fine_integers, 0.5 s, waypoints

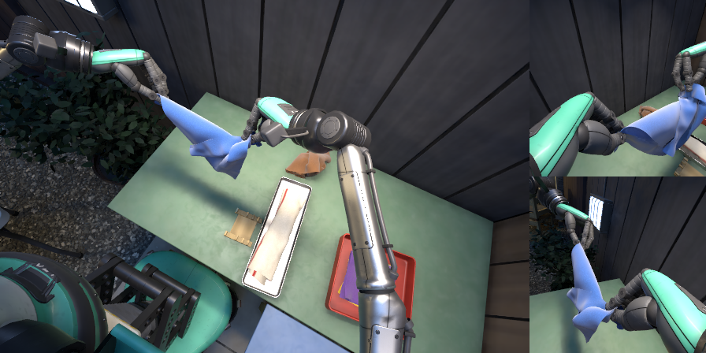R 499 -165 1139, -18 42 -89, 69 70 19, 0, tips 13 41 125, 26 47 125, 5 52 127, -13 47 122, -28 49 109. L 498 61 1138, -3 -59 -80, -93 31 -20, 0, tips 14 -41 124, 21 -50 125, 4 -47 126, -13 -47 122, -28 -49 109. Base. Camera 238 -305 1560, 41 15 -90, 45 -89 5
49913,-16469,113903,-9968,-25823,-4805,0,1326,4058,12483,2601,4664,12452,463,5183,12674,-1267,4734,12154,-2777,4857,10916,49826,6071,113797,14983,-22143,7083,0,1408,-4113,12433,2097,-4950,12536,370,-4711,12558,-1285,-4733,12178,-2782,-4881,10932,0,0,0

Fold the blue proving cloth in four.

49933,-16892,114290,-9968,-25823,-4803,534,1505,3062,12380,2202,6193,12612,356,6695,12571,-1416,6762,12314,-2987,6938,11078,49856,6062,114562,14983,-22149,7080,0,1755,-6312,11515,2011,-3767,12075,473,-4081,12245,-1283,-4804,12176,-2778,-4905,10930,12,-13,0
